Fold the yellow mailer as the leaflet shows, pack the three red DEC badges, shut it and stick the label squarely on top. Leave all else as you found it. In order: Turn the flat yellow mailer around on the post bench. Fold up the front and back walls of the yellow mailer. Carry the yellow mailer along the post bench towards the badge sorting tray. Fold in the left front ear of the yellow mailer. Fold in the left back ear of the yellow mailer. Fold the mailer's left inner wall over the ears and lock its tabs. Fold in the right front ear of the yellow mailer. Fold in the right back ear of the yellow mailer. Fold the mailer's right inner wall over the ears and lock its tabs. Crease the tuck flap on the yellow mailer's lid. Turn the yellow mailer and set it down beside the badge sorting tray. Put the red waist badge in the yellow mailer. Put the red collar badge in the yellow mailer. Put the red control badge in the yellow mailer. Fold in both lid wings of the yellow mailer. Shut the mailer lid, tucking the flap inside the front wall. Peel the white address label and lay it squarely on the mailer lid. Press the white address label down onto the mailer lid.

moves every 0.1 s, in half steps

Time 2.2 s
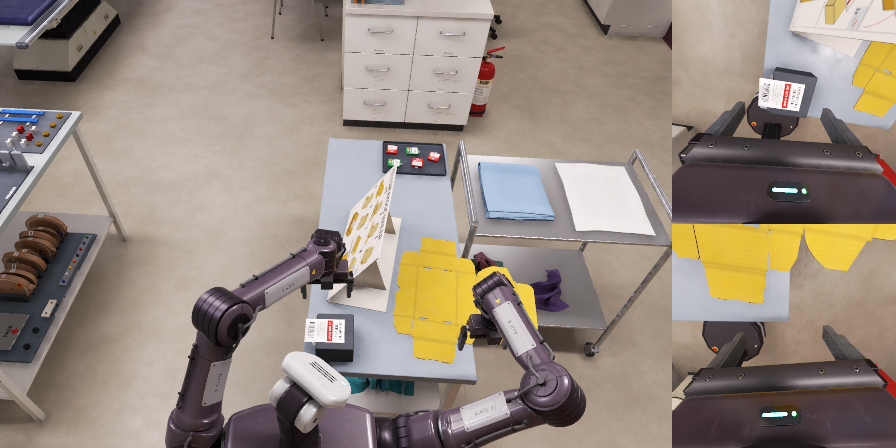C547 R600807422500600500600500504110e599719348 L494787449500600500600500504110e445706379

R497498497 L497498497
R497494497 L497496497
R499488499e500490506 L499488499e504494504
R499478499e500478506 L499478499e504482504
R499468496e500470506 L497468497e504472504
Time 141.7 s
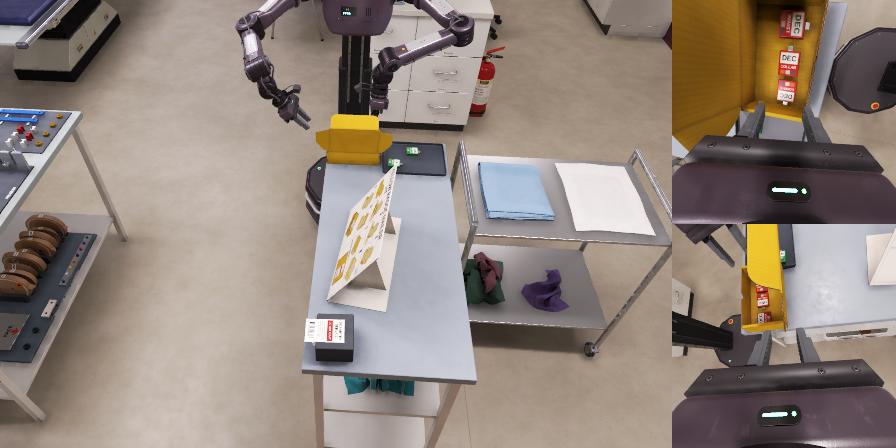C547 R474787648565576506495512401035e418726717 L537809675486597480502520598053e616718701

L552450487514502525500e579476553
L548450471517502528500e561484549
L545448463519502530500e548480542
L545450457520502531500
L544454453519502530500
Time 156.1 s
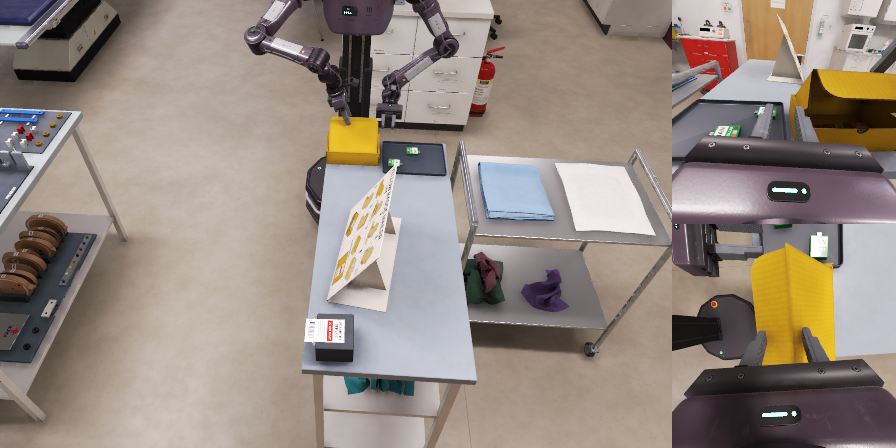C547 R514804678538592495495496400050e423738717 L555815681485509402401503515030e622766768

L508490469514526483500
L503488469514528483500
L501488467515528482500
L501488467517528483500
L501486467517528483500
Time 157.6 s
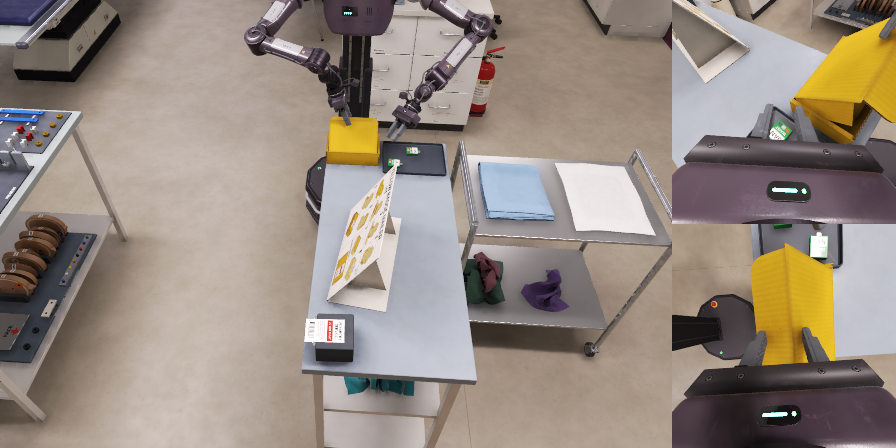C547 R514804678538592495495496400050e423738717 L553809654442565450450521584030e642736740

L455512472515528482500
L449516475517528480500
L448516473517528480500
L448516473515528482500
L448516476514526483500
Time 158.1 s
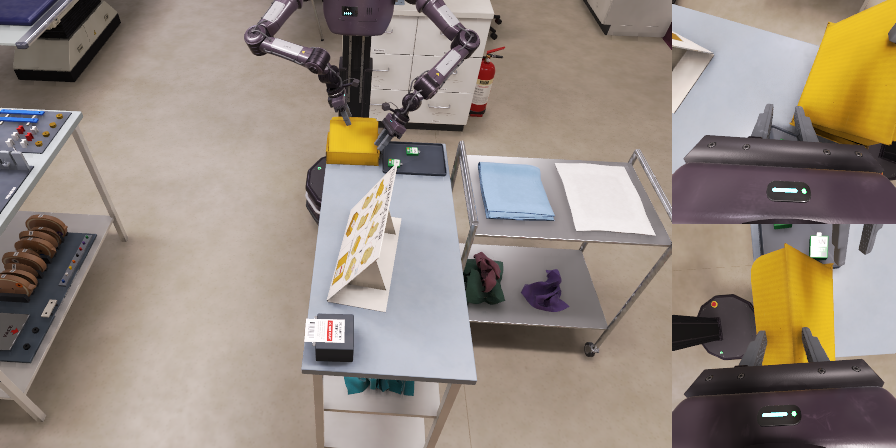C547 R514804678538592495495496400050e423738717 L540813645445580476478513597030e625741718

L448518479514524483500e409488418
L439530488513522484500e399488426
L426542495511520486500
L418552503510516487500
L418554506508514489500
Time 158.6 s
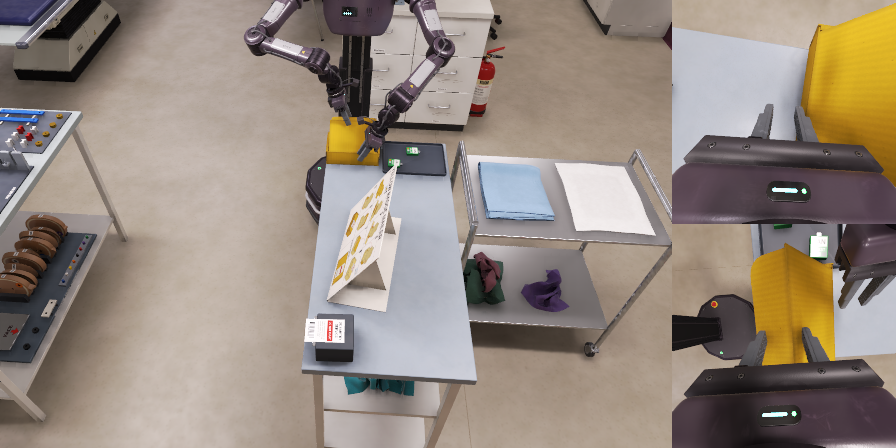C547 R514804678538592495495496400050e423738718 L521824642454589497499503600030e596739701

L445538507506510491500
L479512504
hold
hold
hold
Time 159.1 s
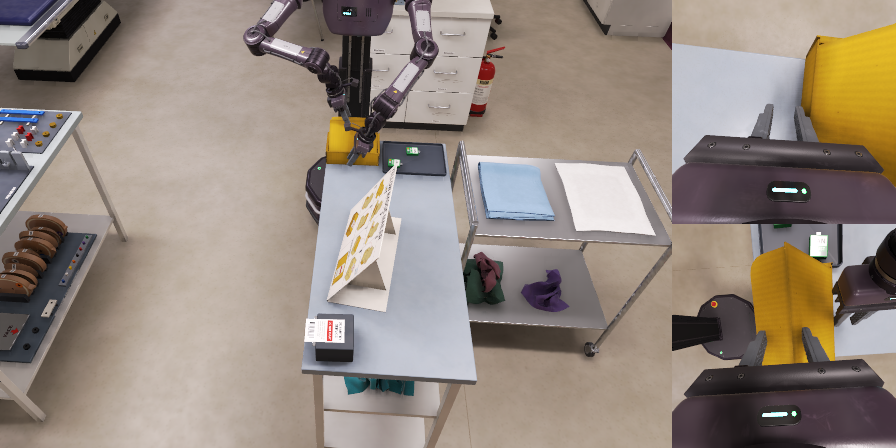C547 R514804678538592495495496400051e423738718 L514829642457591502504500600030e584739698

hold
L501498504
hold
hold
L500498508500502500500
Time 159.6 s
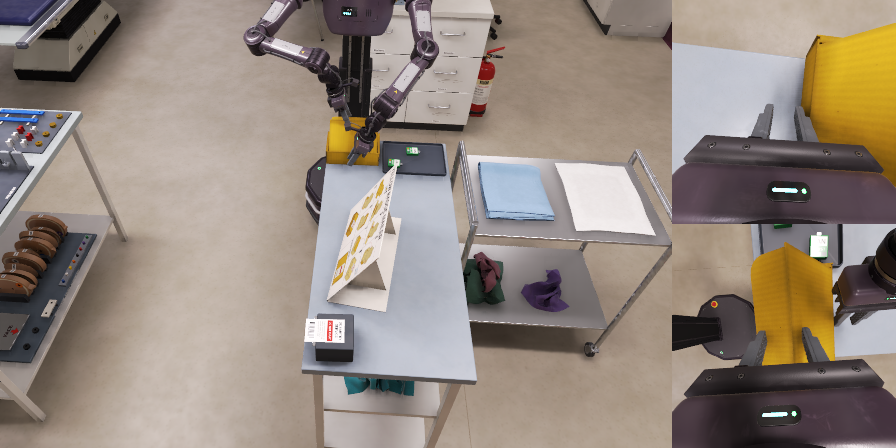C547 R514804678538592495495496400050e423738718 L514829642457590501504500600030e584739698

R501502501 L499500516
R500512503494500503500 L499500513e497494497
R501522504486500503500
R501526501480502503500
R500526497477502503500
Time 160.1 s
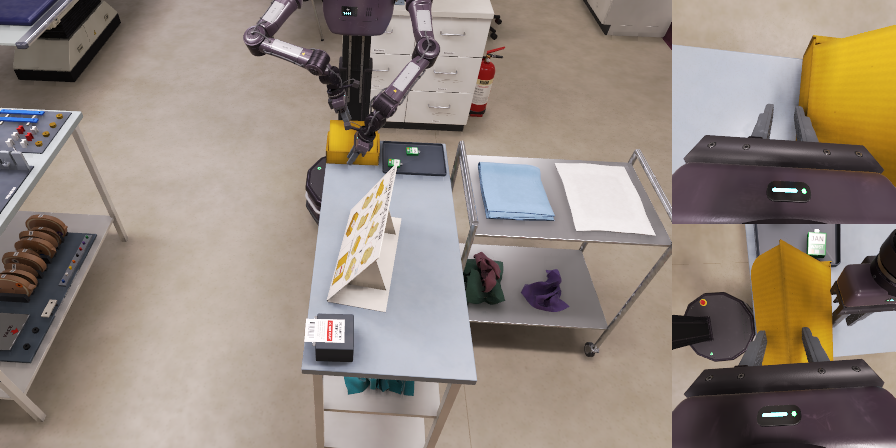C547 R514808678536592487495487401051e422739720 L514829644458591502505500600030e585739698

R500526492480500500500
R499526487486500500500
R498520482499500501500
R498516482508500500500
R499514490496500499500
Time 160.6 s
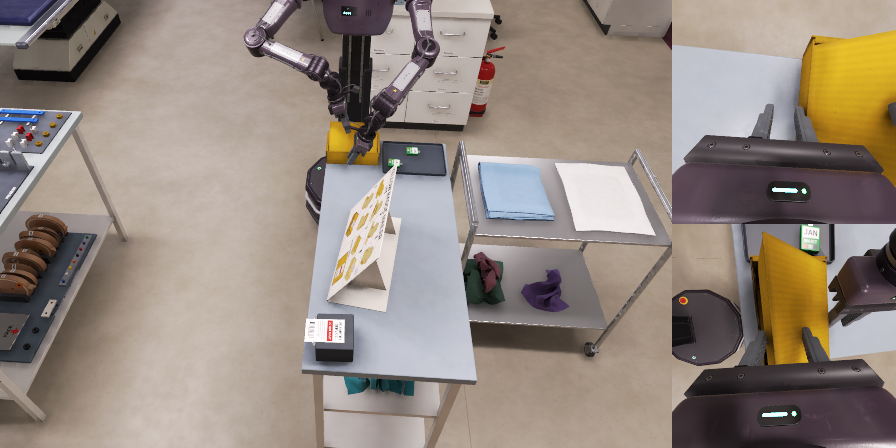C547 R514813675536591481496481402051e422742721 L514829644458591502505500600030e585739698

R500514503477500500500
R500516514470500502500
R500514517473500502500
R500508511484500501500
R500504506
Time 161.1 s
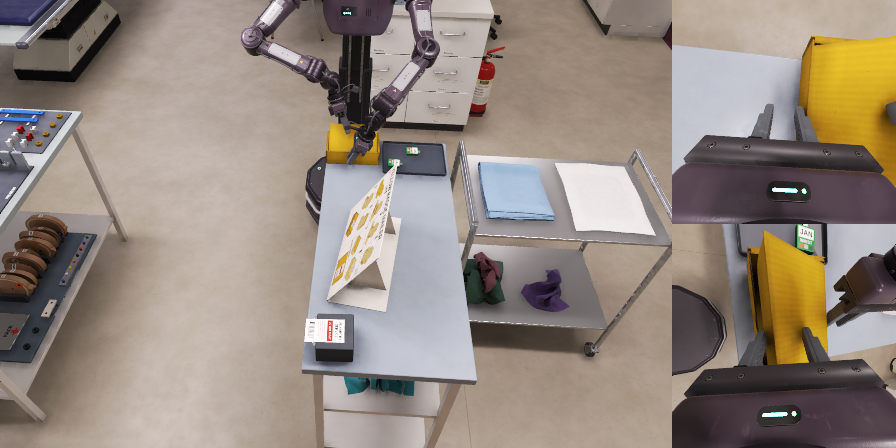C547 R514817677535586463496462408051e417744728 L513829644458591502505500600030e585739698

hold
hold
L511460500500500494500
L520422500500500489500
L526416511497500489500
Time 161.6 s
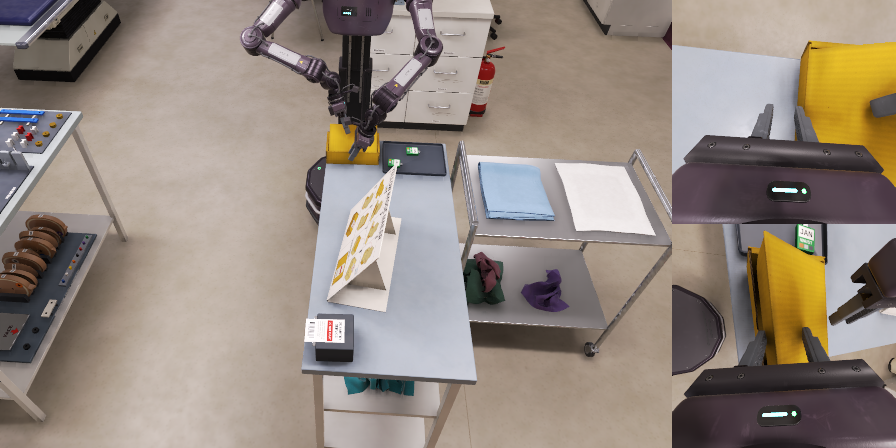C547 R514817677535586463496461408051e417744728 L515821644462592502505500600030e588735697

L527432530499500490500
L530454555
L530470578
L533480589
L530482583
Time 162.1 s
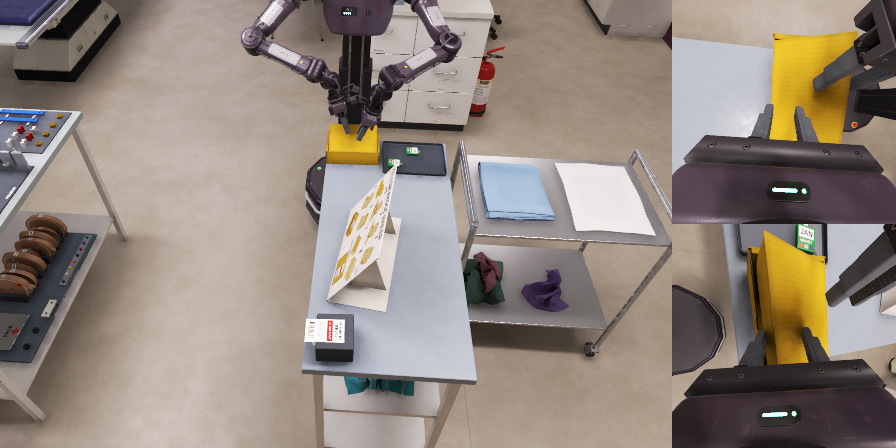C547 R514817677535586463496462408051e417744728 L523809657466594501505501600030e607734702

L523496568
L516512549
L507528527
R497494503 L501538510
R483464514 L500536506
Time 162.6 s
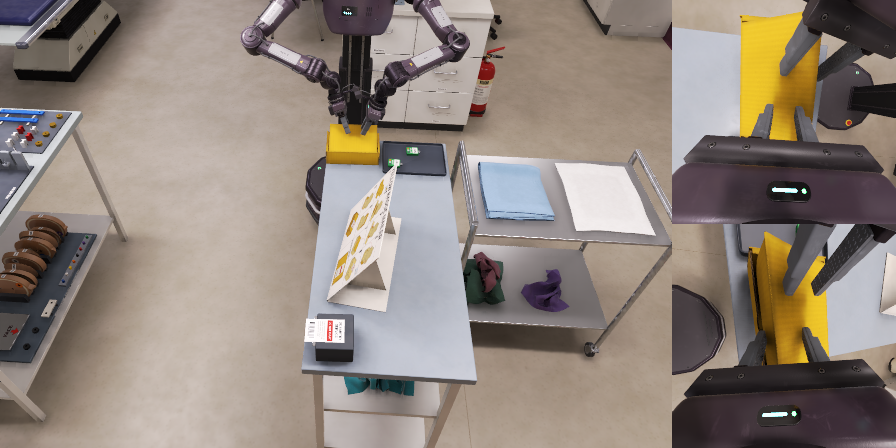C547 R513817677535586463496462408051e417744728 L528813670465594501505500600030e614737707

R463436523496502501500 L501530507
R439448510492502503500 L500526506
R421474489487502504500 L500526506
R409492472483502506500 L500526506
R405498465482502507500e454458550 L500524506
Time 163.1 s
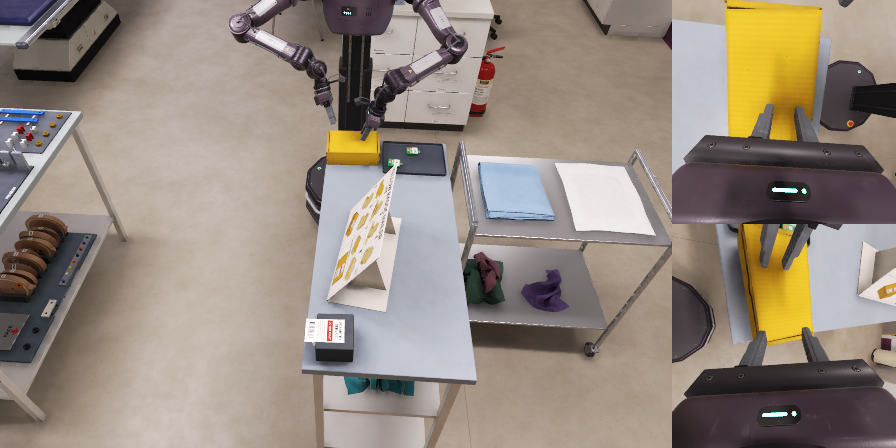C547 R498806677532584456496455411050e404734739 L528820672465594502505500600030e613740709

R402498465480502509500e461456548 L500518506e496502499
R402498465480502509500
R401500467482502507500 L501492504
R402498465482502507500 L503478500
R405496465480504509500 L511456477
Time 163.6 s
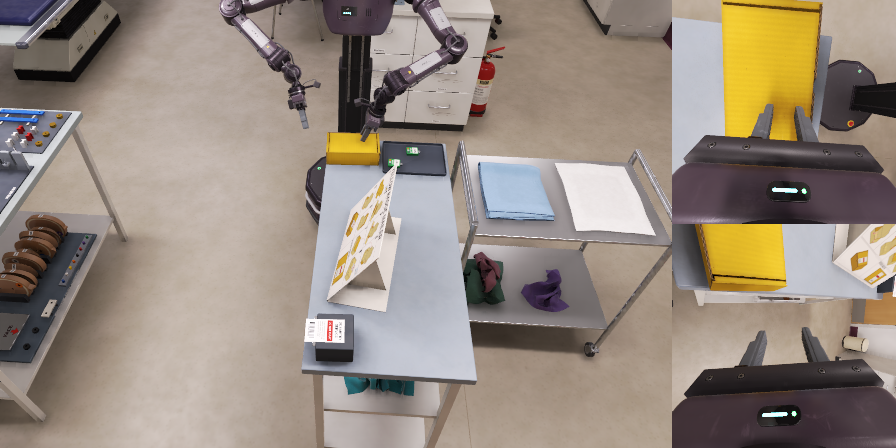C547 R468806666525576440498438422050e395723753 L528820672466594501505500600030e614740709

R404496464480504509500 L522444457
R404498467482502507500 L532438442
R404498467479502507500 L534438438
R404498467479502507500 L528452452
R404496467482504507500 L518468470
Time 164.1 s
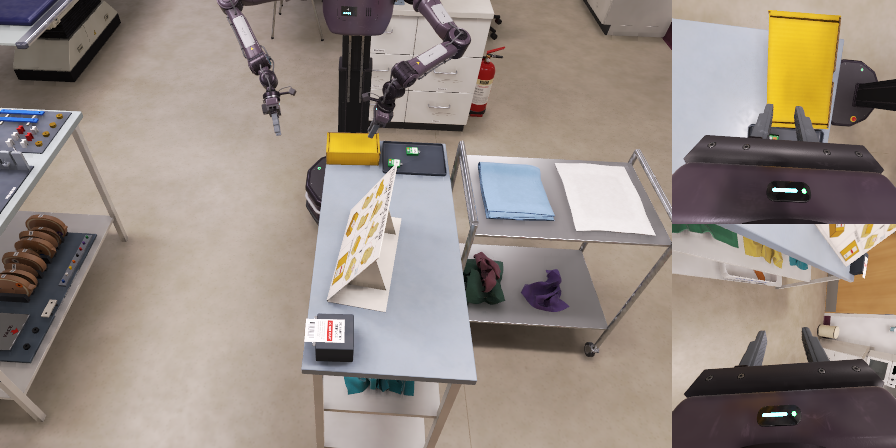C547 R440806656518564426502424435050e392718761 L535805657465594502505500600030e614731704

R405496468482504507500 L508486489
R405496468480502509500 L504496499
R405496468480502509500
R412494469482504507500
R448496482
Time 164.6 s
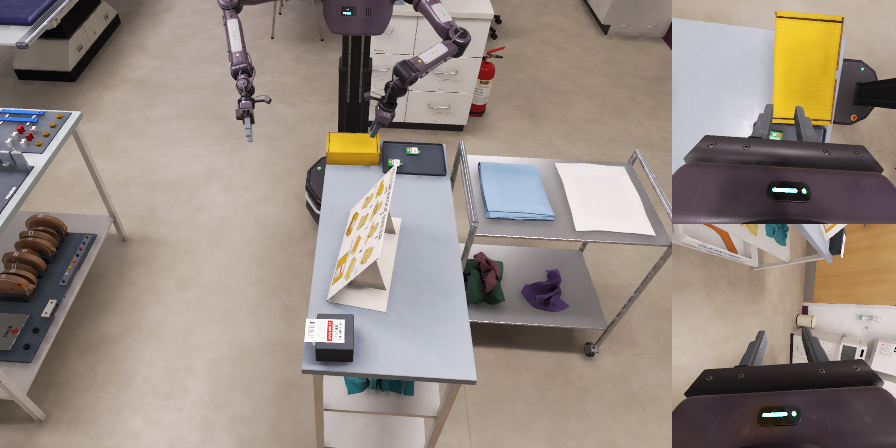C547 R415806648512553416506415448050e392719762 L536804655466594502505500600030e614730704

R486498494
R501498501499500501500
hold
R504498504
L500498503
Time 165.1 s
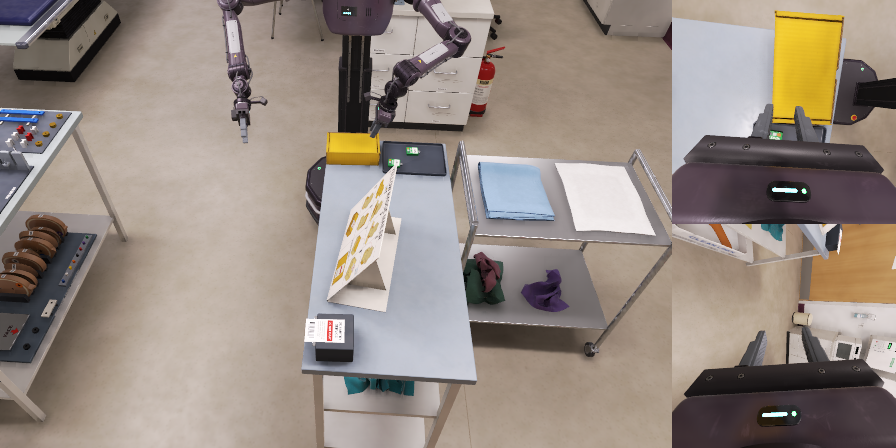C547 R411805646511550414507413450050e392719761 L536804655466594502505500600030e614730704

B500498501
B501495503
B502492505
B503489508
B503486510
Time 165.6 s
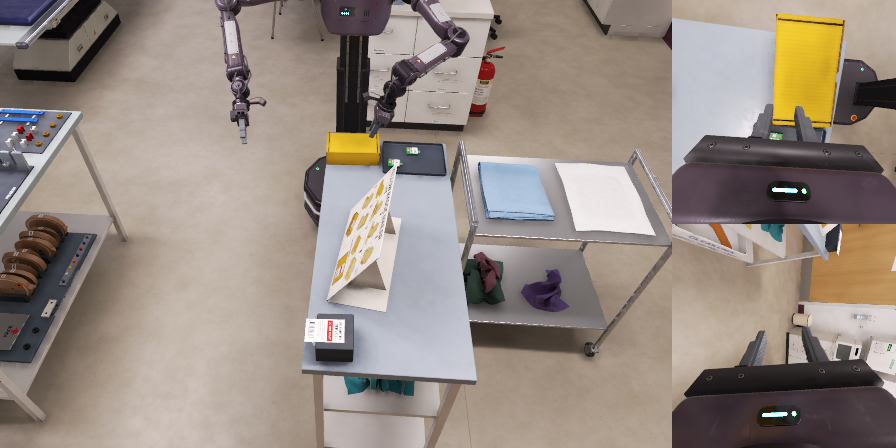C547 R410805644512550414508413450050e390719759 L534804655466594501503500600030e612730705

B504483512
B505481513
B505478515
B506475518
B507471520
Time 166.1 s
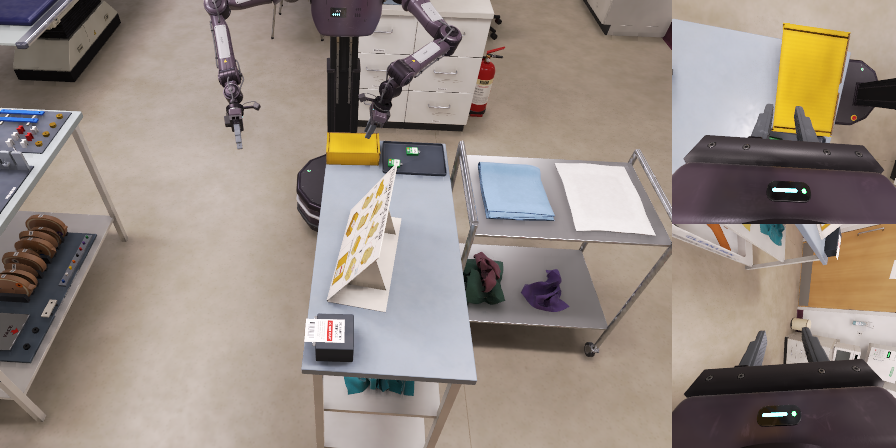C547 R407805635517550415510413451050e380719749 L530804654466594499498500600030e604730707

B508469521
B508467523
B509464525
B509461527
B510459529
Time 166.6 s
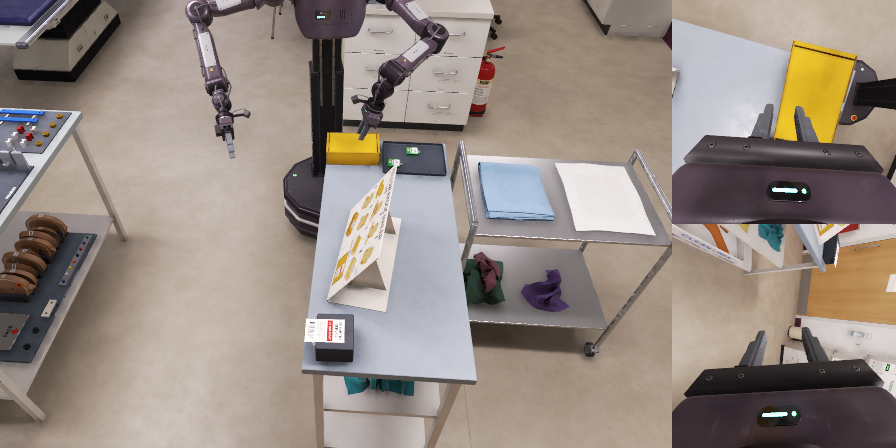C547 R402805621524550417515413452050e364719732 L523804651466594496488500599030e592730711

B511457530
B512454532
B512452534
B513450535
B513449536
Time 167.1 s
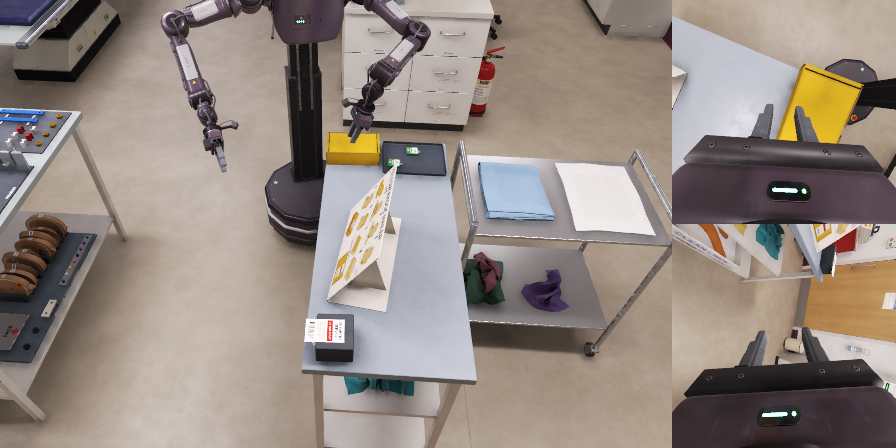C547 R397805600535550421521413454050e346719706 L514804646467594492476500597030e575730714

B514447537
B514445538
B515444539
B515443540
B515441541
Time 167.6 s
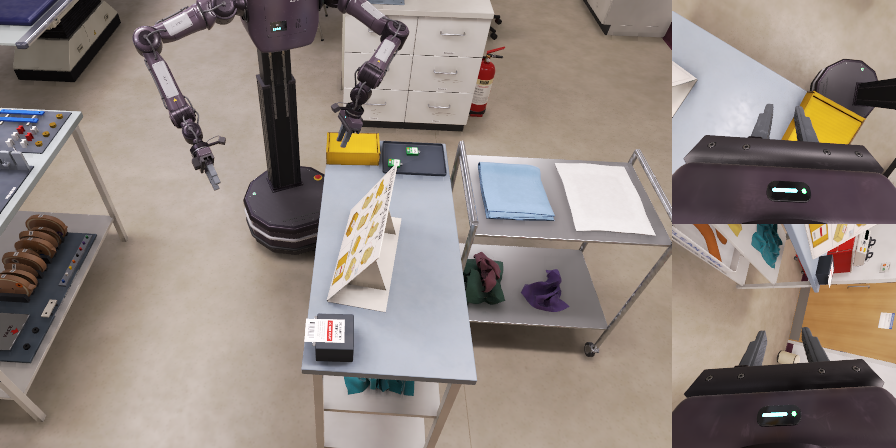C547 R395805576546550427527413458050e329719672 L504803638468594487462500592030e554730715

B515440542
B516440543
B517439543
B517438543
B516437544
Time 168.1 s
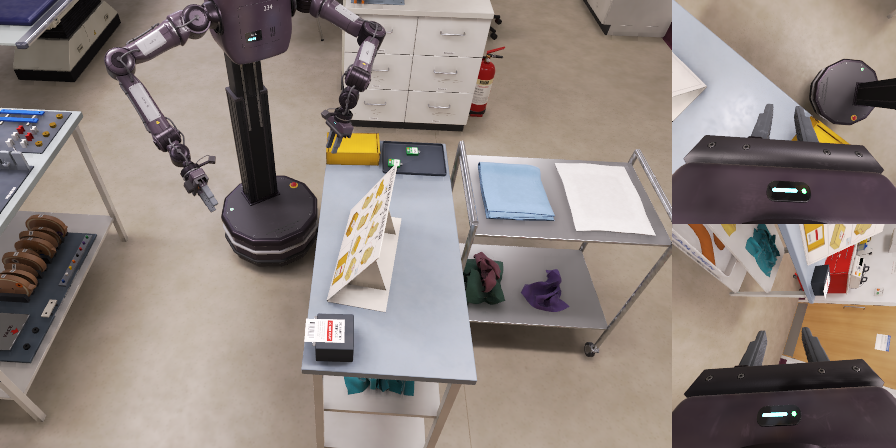C547 R397805551557550435533413463050e317719633 L495803629471594482448500586030e531730712

B516437544
B517437544
B517437544
B517437544
B517437544
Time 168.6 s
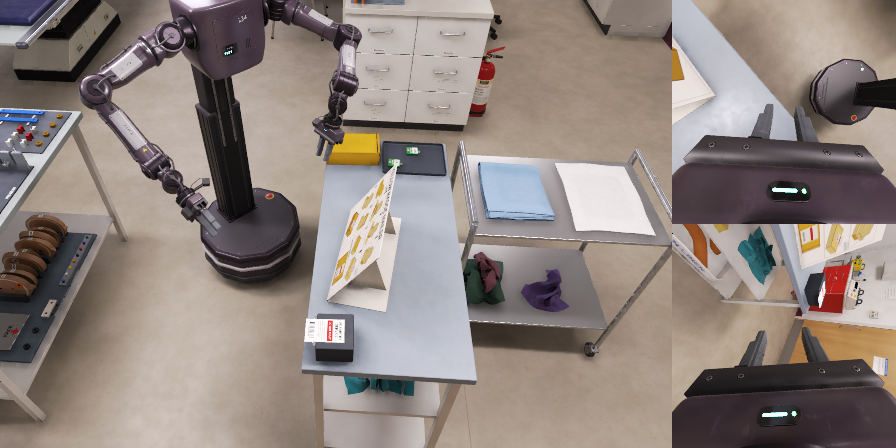C547 R405805521568550447540413470050e310719590 L486804616475594477433500574030e508730705

B517438544
B516438544
B516439543
B516440542
B515441541
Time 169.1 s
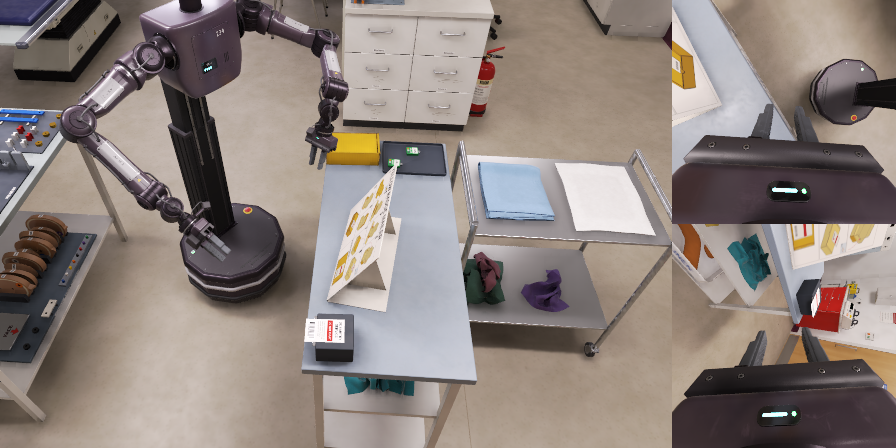C547 R417805496576550459544413477050e312719548 L481803603479594473421500562030e487730695

B515442541
B515443540
B514444539
B514446538
B514448537
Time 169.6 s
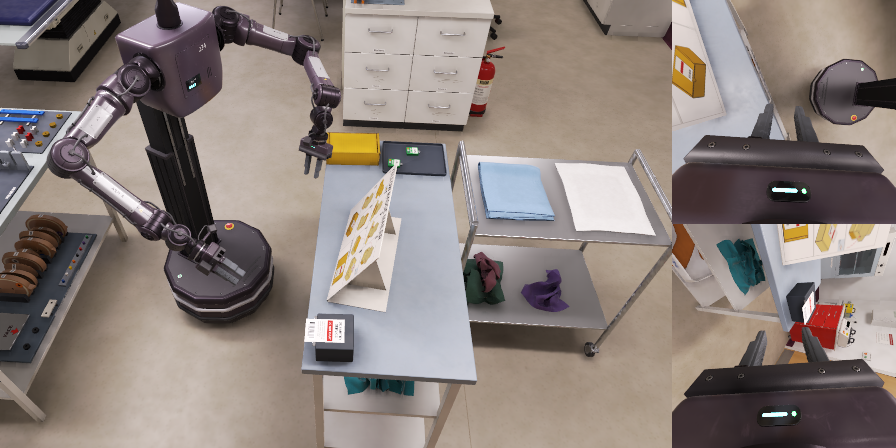C547 R431806475582550471547413484050e319719510 L478804591483594470413500549030e469730683

B513450535
B512452534
B512454532
B511455531
B510457529
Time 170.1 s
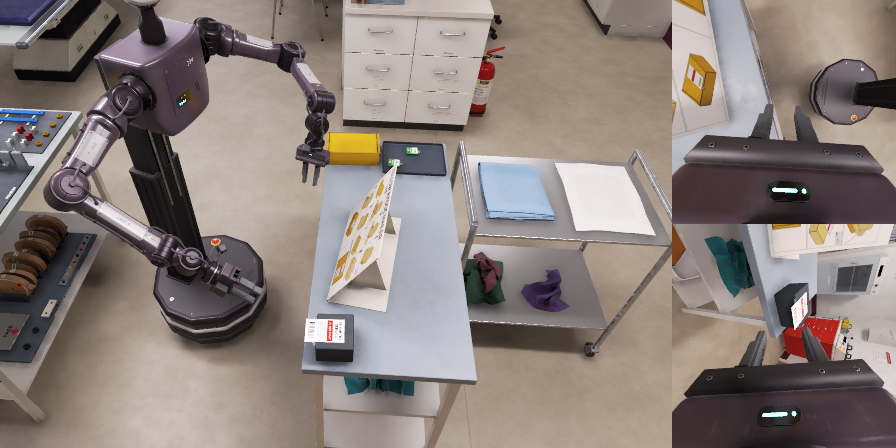C547 R445805459585550482549413490050e330719480 L477804580487594468407500537030e456730670

B510460528
B509463526
B509465525
B508468523
B507471521
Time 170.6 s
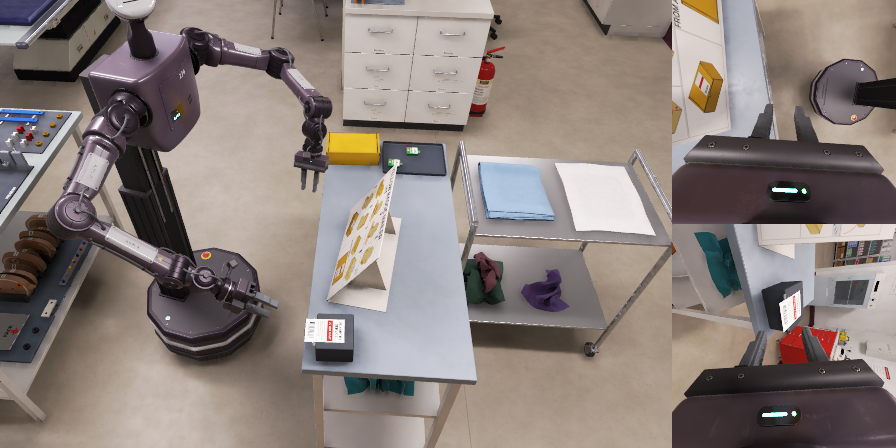C547 R458805449586550491550413495050e341719457 L477804572491594467404500528030e447730660

B506473518
B506475516
B505479515
B504482513
B504485511
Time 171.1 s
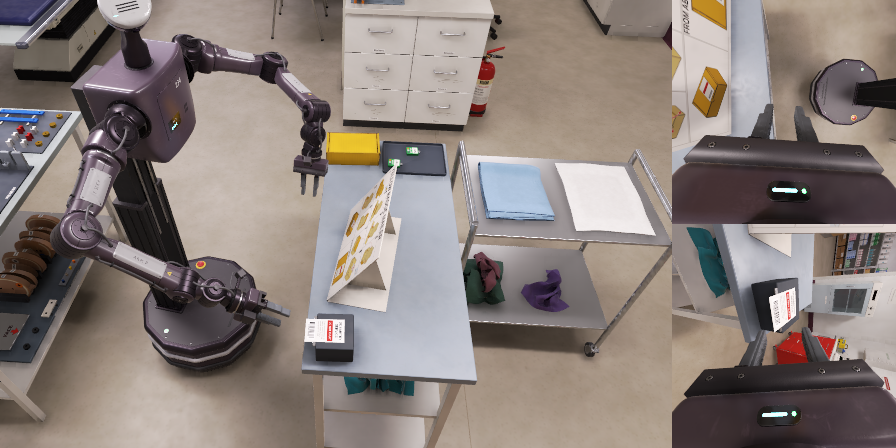C547 R465806443586550496550413498050e349719444 L477804567493594467402500522030e442730652

B503488508
B502491506
B501494504
B501497502
hold
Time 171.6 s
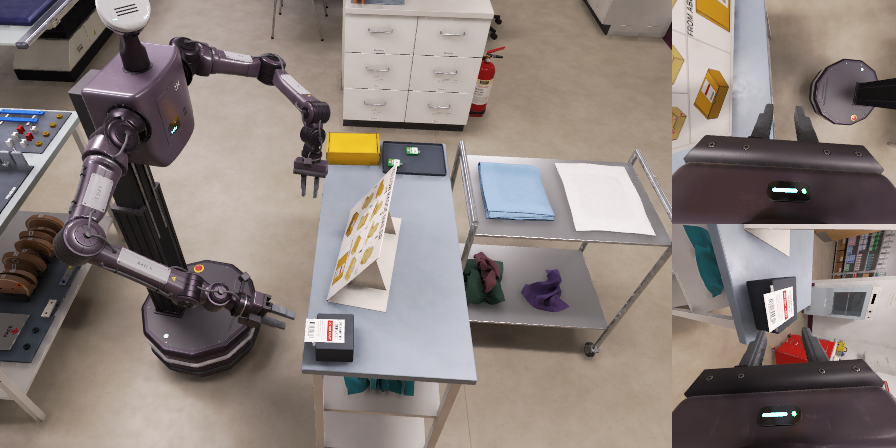C547 R469805440587550498550413499050e352719439 L477804565493594466402500519030e441730650

hold
R500500503500500497480
R509518506500500483500
R517536508500500472500
R520544511500500466500
